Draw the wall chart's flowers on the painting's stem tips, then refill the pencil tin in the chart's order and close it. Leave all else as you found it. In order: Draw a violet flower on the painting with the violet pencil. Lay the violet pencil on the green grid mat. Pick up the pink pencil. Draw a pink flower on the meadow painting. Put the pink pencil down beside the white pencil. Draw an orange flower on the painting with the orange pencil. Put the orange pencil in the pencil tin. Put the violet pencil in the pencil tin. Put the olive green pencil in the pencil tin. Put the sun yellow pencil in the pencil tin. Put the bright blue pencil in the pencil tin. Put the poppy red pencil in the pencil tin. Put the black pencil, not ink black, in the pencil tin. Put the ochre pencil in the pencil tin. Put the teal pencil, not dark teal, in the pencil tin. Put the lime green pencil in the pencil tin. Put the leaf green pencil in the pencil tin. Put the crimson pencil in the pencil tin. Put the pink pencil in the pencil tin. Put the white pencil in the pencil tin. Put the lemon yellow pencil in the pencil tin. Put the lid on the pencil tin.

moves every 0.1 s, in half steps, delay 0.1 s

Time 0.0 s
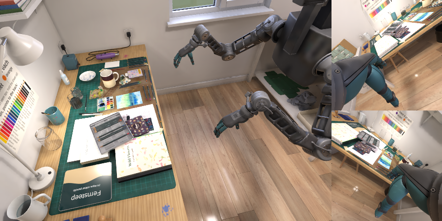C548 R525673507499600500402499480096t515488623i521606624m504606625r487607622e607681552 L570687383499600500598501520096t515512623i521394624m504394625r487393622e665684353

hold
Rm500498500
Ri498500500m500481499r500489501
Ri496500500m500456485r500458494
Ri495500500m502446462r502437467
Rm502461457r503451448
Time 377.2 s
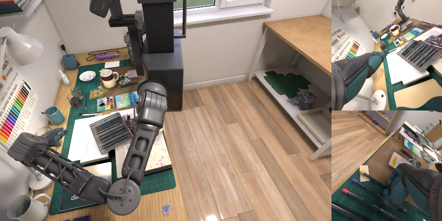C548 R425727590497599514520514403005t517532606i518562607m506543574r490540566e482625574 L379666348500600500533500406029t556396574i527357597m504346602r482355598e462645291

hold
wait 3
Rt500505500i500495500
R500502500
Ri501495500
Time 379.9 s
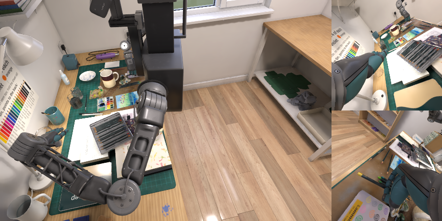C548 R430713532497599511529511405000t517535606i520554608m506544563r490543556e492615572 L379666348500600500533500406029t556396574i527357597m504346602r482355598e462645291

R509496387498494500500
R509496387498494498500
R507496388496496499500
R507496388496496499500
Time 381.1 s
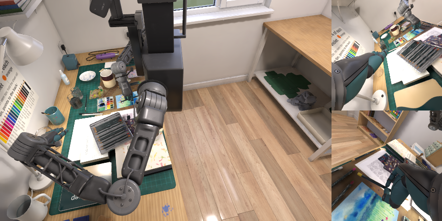C548 R431710458497600505541506409000t517535606i520554608m506544563r490543556e449649563 L379666348500600500533500406029t556396574i527357597m504346602r482355598e462645291

R489494388498494498500
R489496388496494501500
R489496388496494501500e418540405
R487494389496494501500
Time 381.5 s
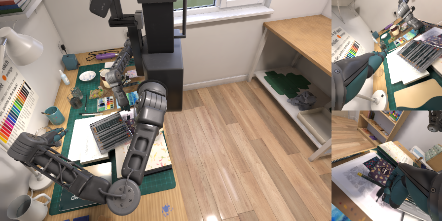C548 R429709437497600504544505410000t517535606i520554608m506544563r490543556e430661544 L379666348500600500533500406029t556396574i527357597m504346602r482355598e462645291

R483494389496494499500
R485496389498494498500
R485496389498494500500
R485496389496494501500
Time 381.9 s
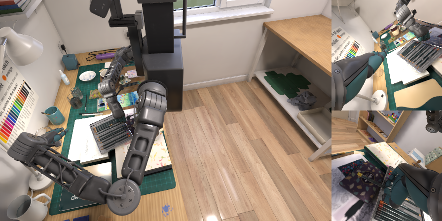C548 R426708413498600502548503413000t517535606i520554608m506544563r490543556e418666521 L379666348500600500533500406029t556396574i527357597m504346602r482355598e462645291

R483496389496494501500
R485496391496494499500
R487498403
R490502421498496500500
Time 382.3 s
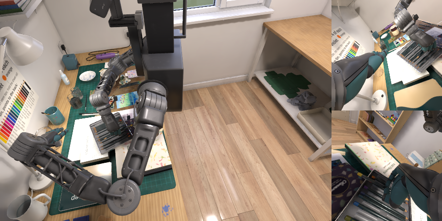C548 R423707391499600500552501414000t517535606i520554608m506544563r490543556e413667499 L379666348500600500533500406029t556396574i527357597m504346602r482355598e462645291

R492508449
R495512470498498500500
R498508488
hold
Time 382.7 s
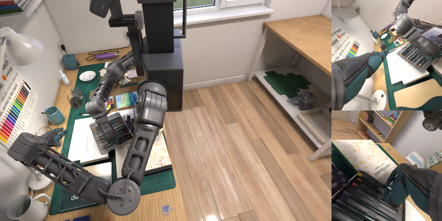C548 R421709383499600500553501415000t517535606i520554608m506544563r490543556e413668491 L379666348500600500533500406029t556396574i527357597m504346602r482355598e462645291

hold
hold
R500504500e498496502
R498510500e498498502
R496512499
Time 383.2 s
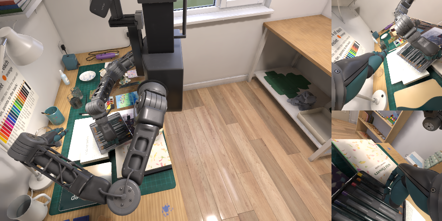C548 R421710383498600500553500415000t517535606i520554608m506544563r490543556e413667491 L379666348500600500533500406029t556396574i527357597m504346602r482355598e462645291

R498510498498502500500
R500510498
R500512500
R498510500
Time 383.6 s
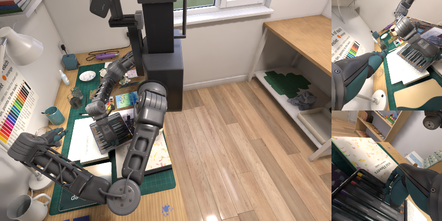C548 R421712382498600499553500415000t517535606i520554608m506544563r490543556e413669491 L379666348500600500533500406029t556396574i527357597m504346602r482355598e462645291

R498506500
R500506500
R500508500
R500508500
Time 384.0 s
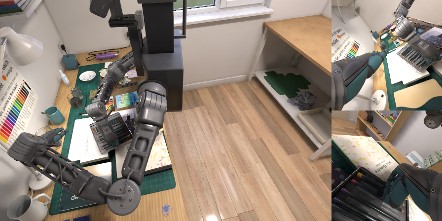C548 R421714382498600499553500415000t517535606i520554608m506544563r490543556e414669491 L379666348500600500533500406029t556396574i527357597m504346602r482355598e462645291

R500506500
R500506500
R500508500
R500508500
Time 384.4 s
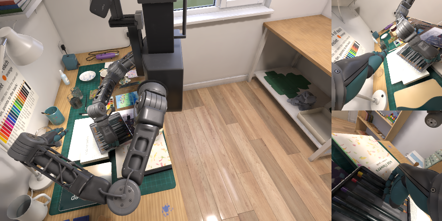C548 R421715382498600499553500415000t518535606i520554608m506544563r490543556e414670491 L379666348500600500533500406029t556396574i527357597m504346602r482355598e462645291

R500500500
hold
hold
hold
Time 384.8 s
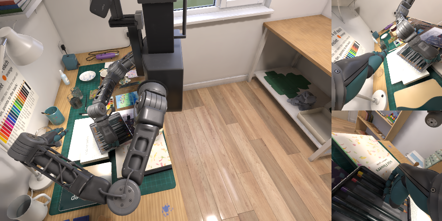C548 R421715382498600499553500415000t518535606i520554608m506544563r490543556e414670491 L379666348500600500533500406029t556396574i527357597m504346602r482355598e462645291

hold
hold
R500498502
hold
R500498500
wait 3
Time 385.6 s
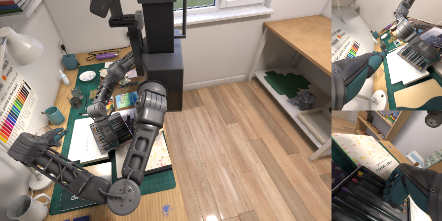C548 R421715382498600499553500415000t518535606i520554608m506544563r490543556e414670491 L379666348500600500533500406029t556396574i527357597m504346602r482355598e462645291

Rt501505498i500495498m500501500
Rt500502499i500498499m500501500
Rt500499500i500501500m500499500
Rt500496501i500503500m500499500
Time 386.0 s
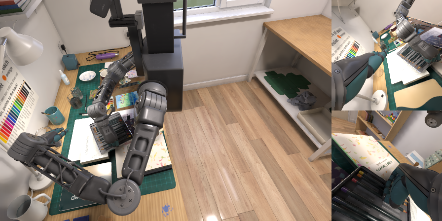C548 R421715382498600499553500415000t518535606i519554608m506545563r490543556e414670491 L379666348500600500533500406029t556396574i527357597m504346602r482355598e462645291

Rt500494501i500505500
Rt500498500i499506500m500499504r500499504
Ri499505500m500499507r500499505
Rm500500509r500499505
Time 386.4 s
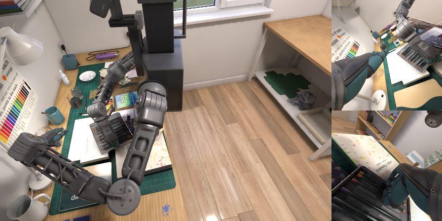C548 R421715382498600499553500415005t517532607i518561608m506543566r490542560e414670491 L379666348500600500533500406029t556396574i527357597m504346602r482355598e462645291

Rr500499505
Rm500500504r500499504
hold
Rm500500501
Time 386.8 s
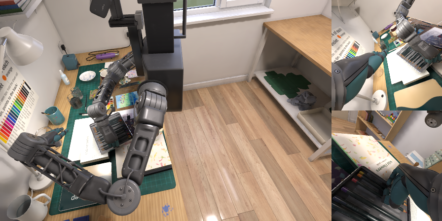C548 R421715382498600499553500415005t517532606i518561608m506543573r490541565e414670491 L379666348500600500533500406029t556396574i527357597m504346602r482355598e462645291

hold
R500498500
R501486506
R502474516
R505474548502502500500r500500501
R510484579502504502500m500500501
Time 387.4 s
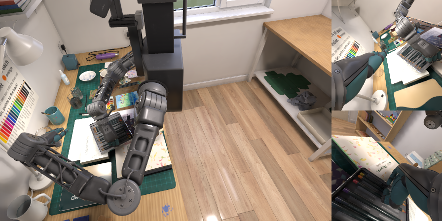C548 R421711385498600499553500415005t517532606i518562608m506543573r490541565e413668496 L379666348500600500533500406029t556396574i527357597m504346602r482355598e462645291

R512492603502506502500
R515498611502506500500
R515500611504506499500
R515502611504506499500
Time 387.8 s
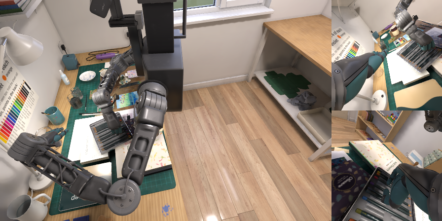C548 R424710409497600500548502412005t517532606i518562608m506543574r490541566e418668518 L379666348500600500533500406029t556396574i527357597m504346602r482355598e462645291

R516504613504504499500
R516506613502504500500e551472607
R516504613502506500500
R514504613504506499500
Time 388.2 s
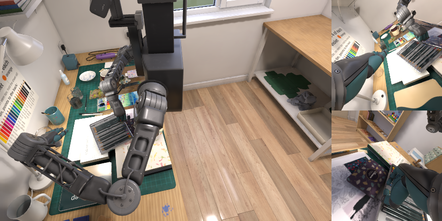C548 R427710430497600502545503411005t517532606i518562608m506543574r490541566e429662541 L379666348500600500533500406029t556396574i527357597m504346602r482355598e462645291

R513506611504506501500
R511506612504506501500
R510504614504506499500
R508504614504504499500
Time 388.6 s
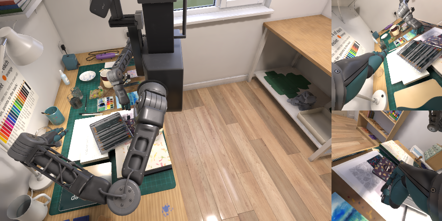C548 R430711457496600504541505409005t517532606i518562608m506543574r490541566e447652560 L379666348500600500533500406029t556396574i527357597m504346602r482355598e462645291

R505504613502504500500
R505506613502506500500
R504504615504506501500
R502504615504506501500
